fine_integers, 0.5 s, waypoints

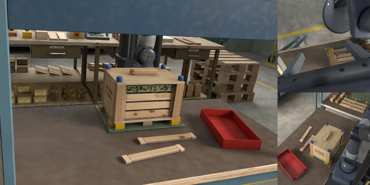R 35 -297 360, 0 0 -100, 0 100 0, 110. Base. Camera 1608 -807 635, -84 43 -34, 42 90 10
3533,-29732,36042,1,31412,14,11000,0,0,0

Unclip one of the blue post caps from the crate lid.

3481,-29712,36054,0,31413,0,11000,1599,-3181,-803
